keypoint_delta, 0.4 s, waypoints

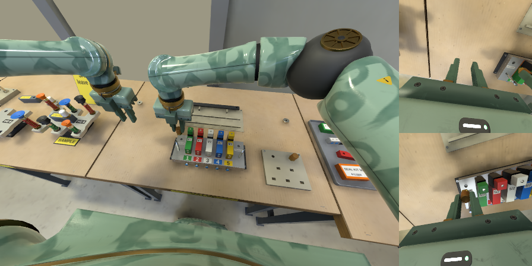R -76 385 292, 0 100 0, 99 0 -14, 21. L -257 363 321, 0 100 0, 99 0 -14, 28. Base. Camera 496, 0 82 58, 100 0 0

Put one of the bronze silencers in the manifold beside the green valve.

R503528501519500498478500504 L500500500 B500500500
